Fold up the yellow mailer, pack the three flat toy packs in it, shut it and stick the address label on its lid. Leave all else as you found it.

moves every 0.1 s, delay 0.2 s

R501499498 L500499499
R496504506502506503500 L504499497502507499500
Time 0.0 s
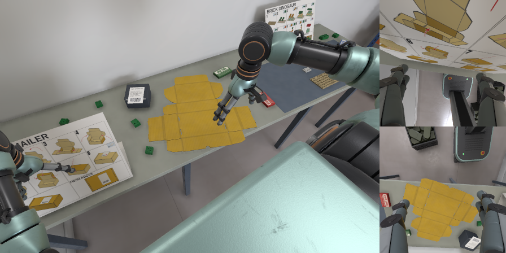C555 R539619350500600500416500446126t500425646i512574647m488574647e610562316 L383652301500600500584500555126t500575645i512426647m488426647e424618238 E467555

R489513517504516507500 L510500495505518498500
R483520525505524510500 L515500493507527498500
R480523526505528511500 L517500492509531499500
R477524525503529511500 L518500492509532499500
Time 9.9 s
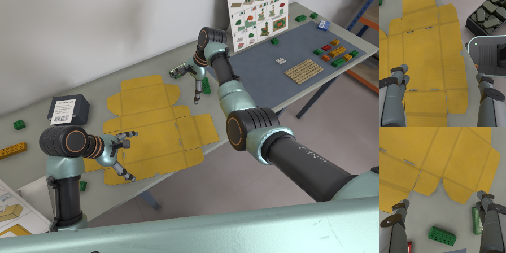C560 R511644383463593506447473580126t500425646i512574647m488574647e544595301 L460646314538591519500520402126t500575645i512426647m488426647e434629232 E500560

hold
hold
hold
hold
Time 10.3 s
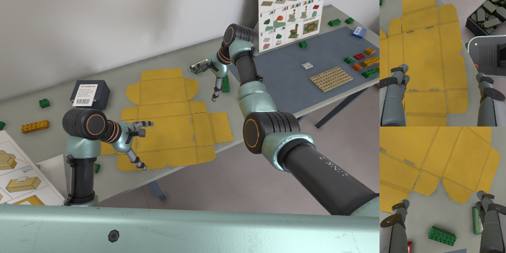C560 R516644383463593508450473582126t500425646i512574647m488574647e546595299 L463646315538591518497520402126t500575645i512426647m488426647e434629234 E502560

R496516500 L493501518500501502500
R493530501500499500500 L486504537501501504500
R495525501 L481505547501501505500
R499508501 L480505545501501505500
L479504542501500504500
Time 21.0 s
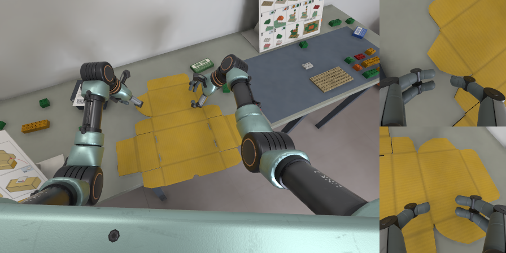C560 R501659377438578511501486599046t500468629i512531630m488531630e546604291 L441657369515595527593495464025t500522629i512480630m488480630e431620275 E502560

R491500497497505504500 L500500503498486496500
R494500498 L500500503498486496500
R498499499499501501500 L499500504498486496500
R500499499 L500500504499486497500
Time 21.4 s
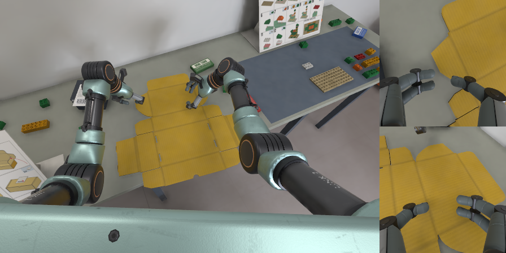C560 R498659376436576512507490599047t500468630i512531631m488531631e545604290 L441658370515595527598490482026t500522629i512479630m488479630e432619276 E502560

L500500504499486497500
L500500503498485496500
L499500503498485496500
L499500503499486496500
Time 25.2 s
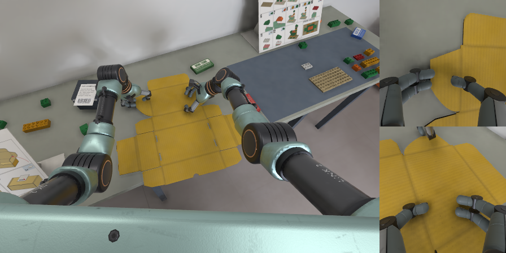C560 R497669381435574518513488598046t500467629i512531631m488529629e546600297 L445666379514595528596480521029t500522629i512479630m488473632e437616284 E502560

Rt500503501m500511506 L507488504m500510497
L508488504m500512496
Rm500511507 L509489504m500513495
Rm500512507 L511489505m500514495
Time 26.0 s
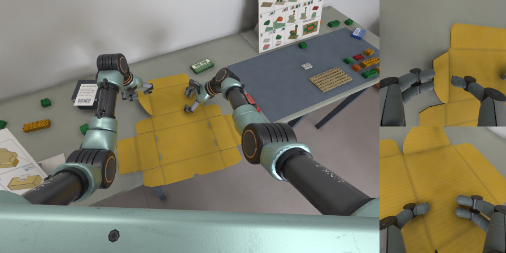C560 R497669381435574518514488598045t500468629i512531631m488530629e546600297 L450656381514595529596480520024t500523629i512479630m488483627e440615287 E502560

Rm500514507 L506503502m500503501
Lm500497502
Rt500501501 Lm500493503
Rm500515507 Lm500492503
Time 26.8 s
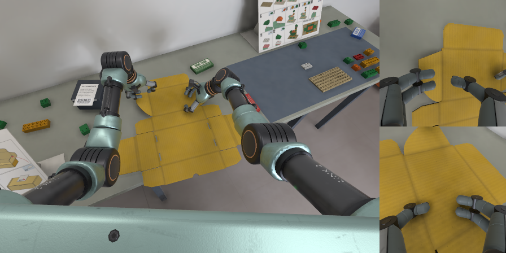C560 R496668381435574518513488598045t500469630i512531631m488530630e546600297 L452656381514595528596480521026t500522629i512479630m488480630e442614287 E502560

Rm500517508
hold
Rt500500502m500518508
L498503502
Rm500519508 L489507499501501497500
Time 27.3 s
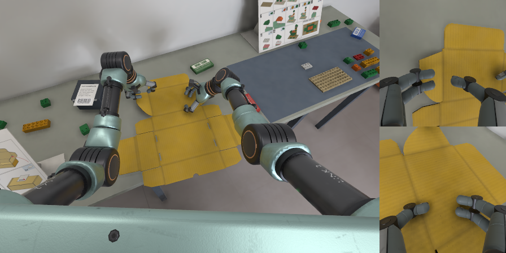C560 R496668381435574518514488598045t500468630i512531631m488529630e546600297 L452656381514595528596480521026t500522629i512479630m488480631e441614287 E502560

L480513496501502494500
L477519494501502493500
R502513495 L482522493501501493500
R503504492m500520507 L492520493501501494500
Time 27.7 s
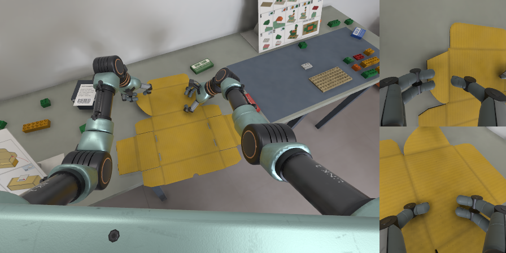C560 R496668381435574518514488598045t500468630i512531631m488530630e546600297 L445660379521593530595473518026t500522629i512479630m488480631e434616284 E502560

R504493489 L500515494502502495500
R506487483499500503500t500499500 L502510495502501496500
R509487472500501507500t500499499m500508502
R513491461502503509500t500500498m500489496 L501498496500500499500
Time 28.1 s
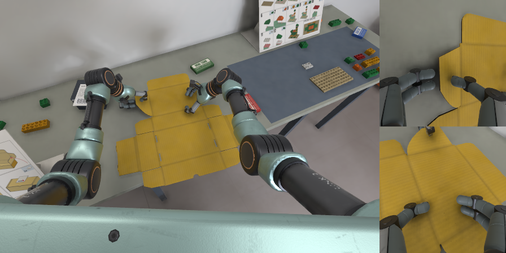C560 R498666375435574517514489598054t500468631i512531631m488547637e545608287 L444667375528591531593466516026t500522629i512479630m488480631e429618277 E502560

R515495454503504510500m500484494
R517496449503504512500t500500499m500485494
R518496446503504514500 L500500500
R520496444503504514500
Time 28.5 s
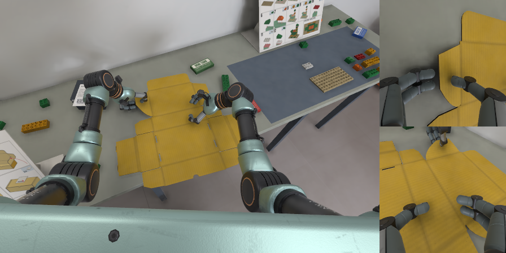C560 R504663355425562524522488597047t500468630i512531631m488533631e548622265 L444667375529591531592465516026t500522629i512479630m488479631e429618277 E502560

R519495445504504513500
R518495446504504513500
R518496444504504514500
R518496444504504514500
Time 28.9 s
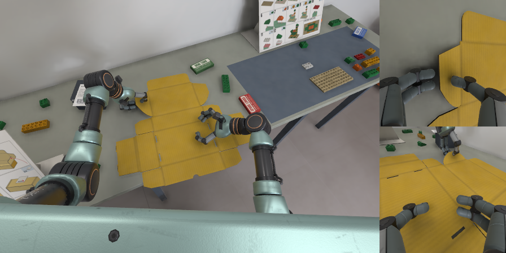C560 R511661336418548531529487595047t500468629i512531631m488532631e556629238 L444667375529591531592465516026t500522629i512479630m488479631e429618277 E502560

R517503455503503510500
R514514467501501506500
R509519483
R504519492
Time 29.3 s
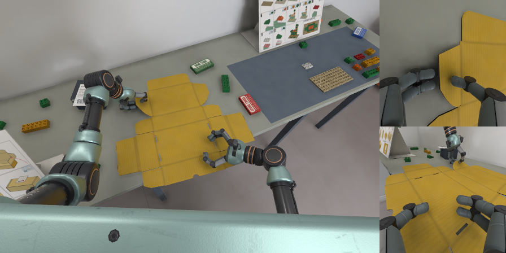C560 R517662319414535537535488593046t500468630i512531631m488532631e565627219 L444667375529591531592465516026t500522629i512479630m488479631e429618278 E502560

R501514498
R499511500
R500510499m500500501
R501510498
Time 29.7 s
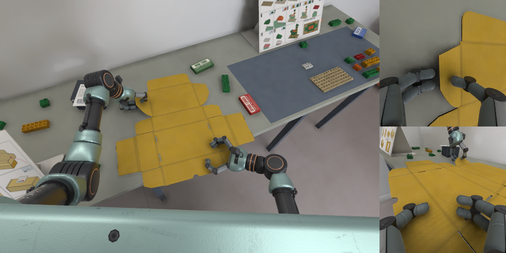C560 R518667317413533537535487593046t500468630i512531631m488531629e566627219 L444667375529591531592465516026t500522629i512479630m488479631e429618278 E502560

R501510498t500500501i500498499
Rt500503500i500496499m500498501
Rt500506499i500494498m500496500
hold
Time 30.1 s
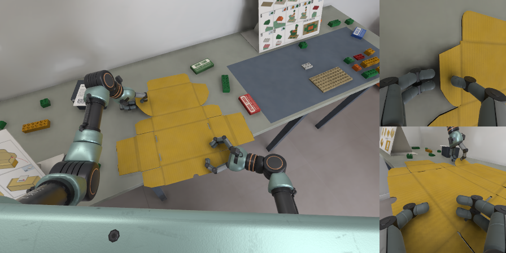C560 R518667318413533537534486593045t500468630i512530630m488530629e566627220 L444668376529591531592465516026t500522629i512479630m488479631e429618278 E502560

Ri500498500
Rt500501499i500501501m500498501
Rt500499500i500503501 L501499500
Rt500498500i500503501m500499502 L501498499
Rt500497501m500500502 L502498498
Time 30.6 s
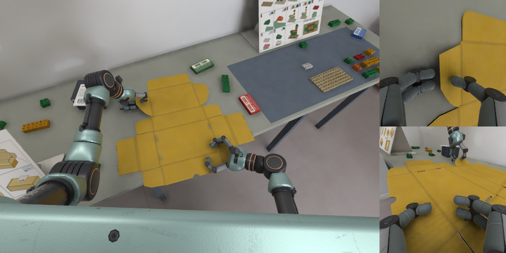C560 R518667318413533537535486593039t500472629i512527630m488530628e566627220 L444667376529591531592465516026t500522629i512479630m488479631e429618278 E502560

Ri500502500
hold
Rm500501502
Rt500498500 Lt500497500i500501500m500502500
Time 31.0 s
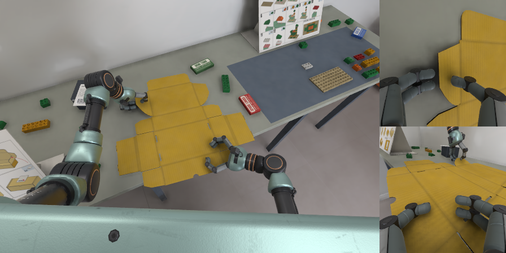C560 R518667318413533537535486593042t500471629i512530630m488529628e566627220 L444667375529591531592465516026t500522629i512479630m488479631e429619278 E502560

L510498498500497499500t500494500i500505500m500505500
L522497495499492497500
L526498496499492497500t500496500i500505500m500505500
Ri500501500 L521500499t500497500i500502500m500505500
L513499502i500499500m500505500
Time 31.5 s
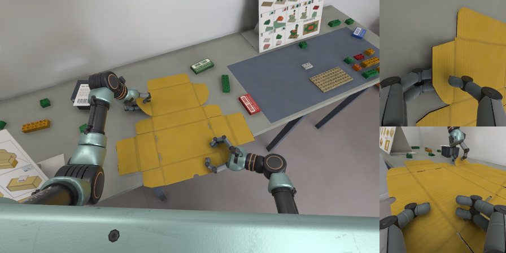C560 R518667318413533537535486593043t500470629i512530630m488530628e566627220 L451666374529590533590462524017t500517629i512483631m488484631e434620276 E502560

L508498503t500497500m500505500
L505498502t500497500m500500499
Lt500497500m500500499
Lt500497500
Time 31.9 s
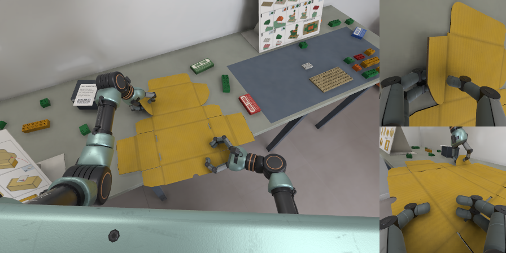C560 R518667318413533537535486593043t500470629i512530630m488530628e566627219 L455666375529590533589462524013t500514629i512482631m488486631e437620276 E502560

Lt500497500
Lt500497500
Lt500497500
Lt500497500
Lt500497500
hold
Lt500497500
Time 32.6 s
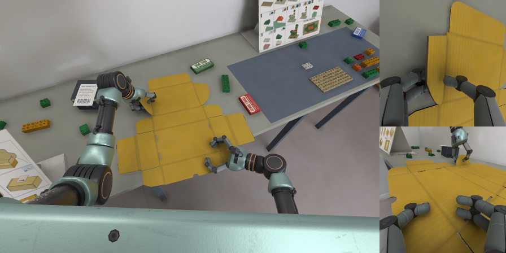C560 R518667318413533537535486593043t500470629i512531630m488530628e566627219 L455666375529590533589462524007t500507629i512482631m488485631e437620276 E502560

Lt500501499i500502499m500502499
Lt500498497i500504498m500505497
Lt500496495i500507497m500508496
Lt500494496i500507497m500508496
Lt500495497m500507497
hold
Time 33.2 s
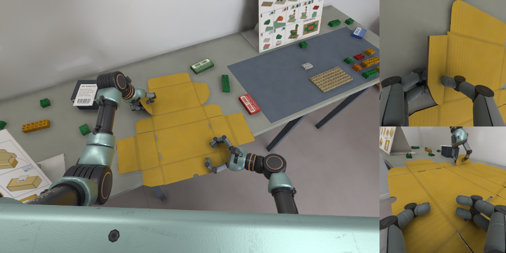C560 R518667318413533537535486593043t500470629i512531630m488530628e566627219 L455666375529590533589462524002t500505627i512485629m488487630e437620276 E502560

Lm500507497
Lt500494496i500505498
hold
hold
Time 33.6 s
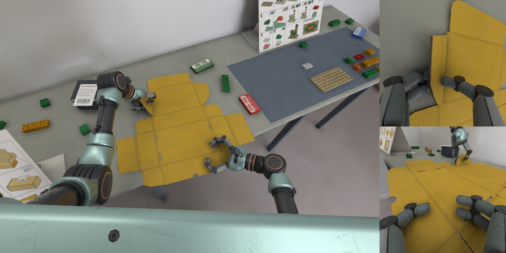C560 R518667318413533537535486593043t500470629i512531630m488530628e566627219 L455666375529590533589462524001t500505627i512486629m488488630e437620276 E502560

hold
L499495498503503494500
L498490496507506488500
L497485493510509485500
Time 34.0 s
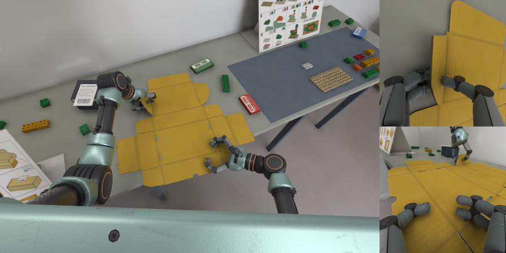C560 R518667318413533537535486593043t500470629i512531630m488530628e566627219 L455666375530590533589461524001t500505627i512487629m488488630e435620276 E502560

L497480492513512485500
L498478490516515487500
L499477488519517488500t500493496i500503500m500506497
Rt500499501i500500501 L501476485522518490500
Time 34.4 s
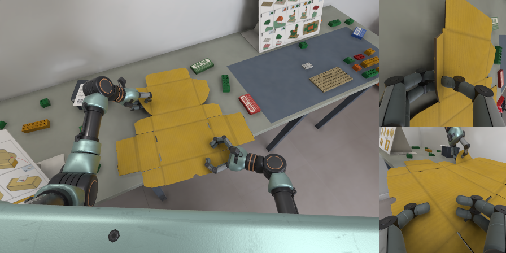C560 R518667318413533537535486593044t500469629i512531630m488530628e566627220 L455658371555573540580440500000t500505627i512488628m488490630e423622269 E502560

Rm500502503 L502476483523518491500
Rt500499500 L503481484520515494500
Rm500503504 L504486486517511496500t500493495i500506499m500507496
Rm500503505 L505489487515510497500
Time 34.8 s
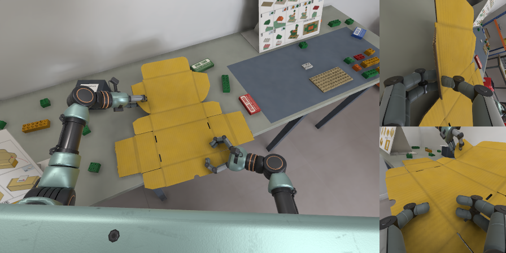C560 R518667318413533538535486593045t500468630i512531631m488530628e567627219 L455649365573552545568437463000t500504628i512486629m488489630e414621260 E502560

L505490487514509498500
Rm500503505 L505490487515509499500
Rm500504505 L506491486516509500500
Rm500504505 L506491485516509501500
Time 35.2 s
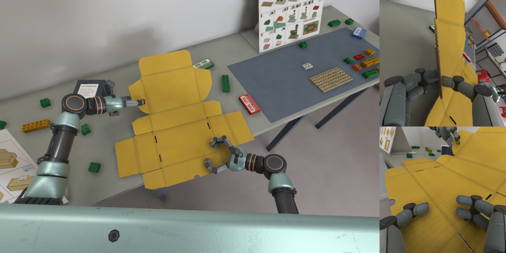C560 R518667318414533538535486593045t500468629i512531631m488530629e567627219 L456644361579542545561444444000t500504628i512486630m488489630e409621254 E502560

L506492484516509501500
Rm500505505 L506492484516509502500
Rm500505505 L506494483516509502500
L506495483516508503500
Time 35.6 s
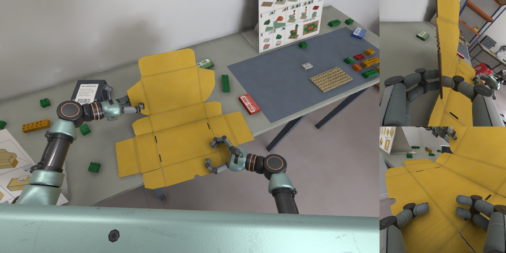C560 R518667318414533538535486593045t500468629i512531631m488530630e567627219 L458640354584531544553463424000t500504628i512486630m488489630e406621249 E502560

Rm500505505 L506496482517508504500
Rm500506505 L508496476521510506500
L510498469526512509500
R500510499497500500500m500506505 L511501465529513511500
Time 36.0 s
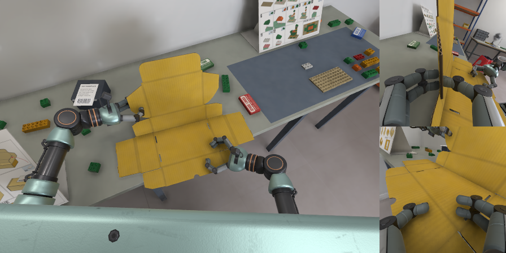C560 R519667318414533538535486593045t500468629i512531631m488530630e567627219 L459638347587526541546483413000t500504628i512487630m488488631e404620242 E502560

L511505465529513512500
L511510466528512512500
Rm500507505 L511514467528511512500
L509516473524509511500
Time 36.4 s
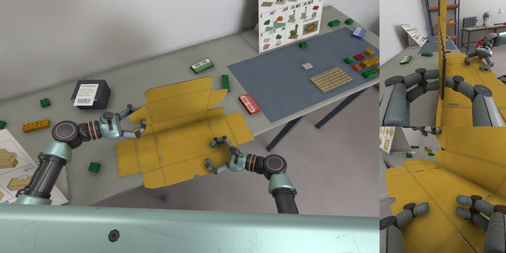C560 R519667318414534538535486592045t500468629i512531631m488530630e567627219 L464639330591523536528531409000t500504628i512487629m488488631e402618232 E502560

Rt500500501 L507515481520507509500i500504499m500510495
L506514486517505507500
L505515486517505506500
L505517488516505507500
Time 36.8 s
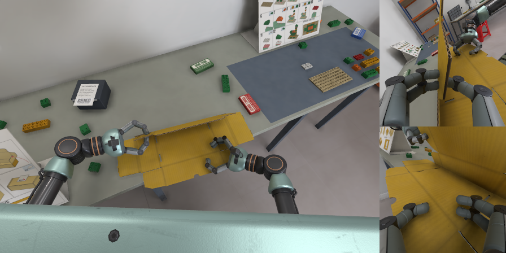C560 R519667318414534538535486592045t500468630i512531631m488531631e567627220 L467645321591524534513561422000t500504628i512487630m488488630e403618224 E502560

Rt500499500m500507504 L505518489516505507500
L505519490517504507500
L504518491516504507500
L503513495510503505500
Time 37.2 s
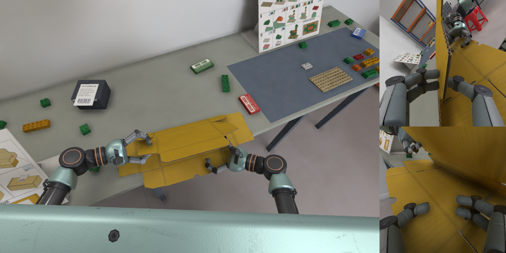C560 R519667318414534538535486592045t500468630i512531631m488531631e567627220 L468651315591523534502579439000t500504628i512487630m488487630e406618219 E502560

Rm500507504
L502503500
hold
hold
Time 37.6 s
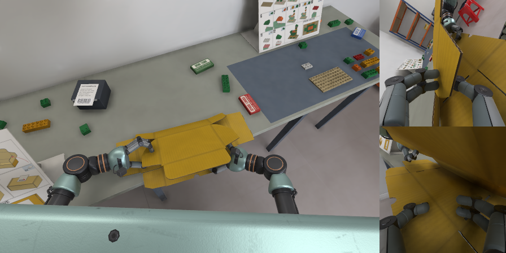C560 R519667318414534538535486592045t500468630i512531631m488531631e567627219 L469654313591523534498585448001t500505629i512487630m488487630e408618218 E502560

Rt500499500 Lt500491493
Rt500498499m500508504 L502504500501501501500
hold
L501499503494500499500
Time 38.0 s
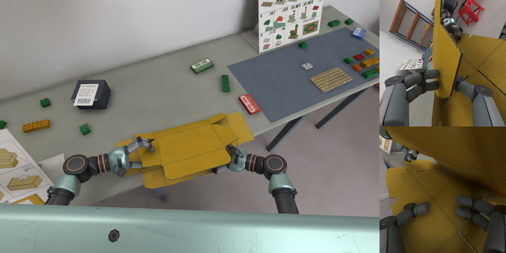C560 R519667318414534538535486593046t500468630i512531631m488531631e567627219 L469654313591523534498586449001t500505629i512486630m488487630e408618218 E502560

L500491508487498496500
L499486512483496495500
Rt500499501 L498485514482495494500
L498486515481495494500t500492493m500510496
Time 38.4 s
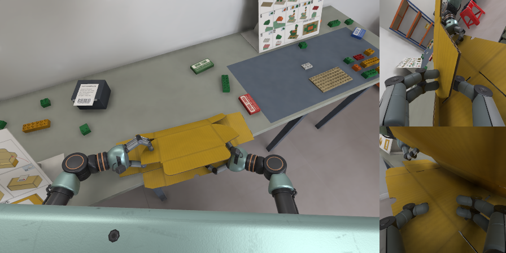C560 R518667318414534538535486592046t500468629i512531631m488531631e567627220 L468650316591524534504577436000t500504628i512487630m488487630e406618219 E502560

L497487517481496494500
Rt500499501 L496487518482496494500
L496487519481495493500
L495486524477493492500
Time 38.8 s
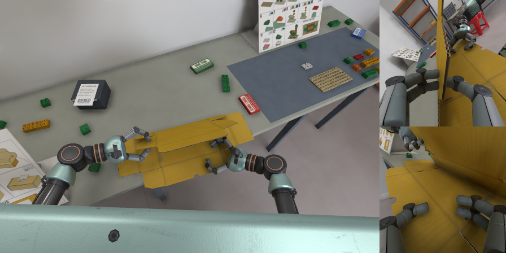C560 R518667318414534538535486593046t500467630i512531631m488531631e566627220 L466645321591524533514558420000t500504627i512488630m488488630e403618224 E502560

Rt500499501 L493485529473491490500
Rm500508503 L494488528475492491500
L495492523480493492500
Rt500500501 L496495519483494494500
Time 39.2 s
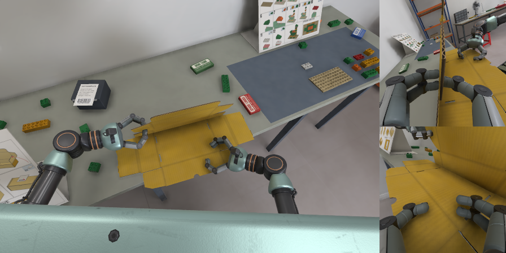C560 R518667318414534538535486593047t500467630i512531631m488531630e567627219 L464639331591524535529525408000t500503627i512488630m488488630e402618232 E502560

Rm500508504 L496496518484495494500
L496497519484495494500
R500510500 L496498519485494494500
L496499519485494494500
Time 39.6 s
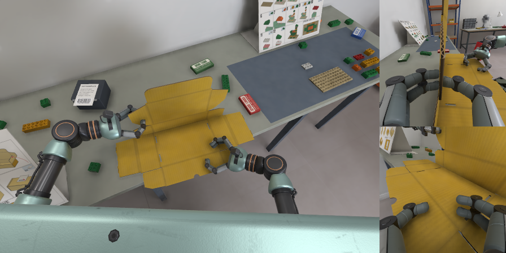C560 R518667318414534538535486593047t500467631i512531631m488531630e567627219 L462638337590524536537504407000t500503627i512488630m488488631e402619238 E502560

L496499520484494493500
L495501524481494492500
L494503527480493491500
L496503520486495494500t500494495
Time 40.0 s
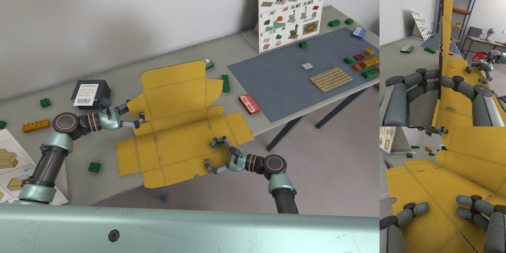C560 R518667318414534538535486593047t500467631i512531631m488531630e566627219 L460638346589524538543478413000t500503627i512487630m488488631e404620244 E502560

hold
hold
Rm500507505
hold
